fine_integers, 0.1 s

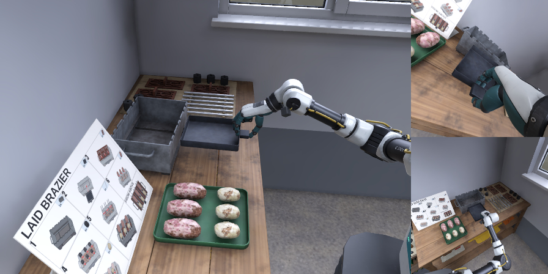R 545 -457 914, 18 5 -98, 95 26 19, 31, tips 15 25 124, 23 71 125, 6 71 125, -10 43 56, -22 41 51. Base. Camera 312 502 1561, 31 -76 -57, -92 -39 3
54516,-45728,91378,18351,23971,2322,3100,1496,2470,12381,2325,7061,12546,595,7078,12522,-1036,4299,5574,-2185,4147,5103,0,0,0

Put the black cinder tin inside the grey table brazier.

54560,-45744,90628,18304,23916,2437,1641,1638,4556,11789,2209,5827,12248,549,5814,12032,-1012,4249,5580,-2143,4142,5104,0,0,0
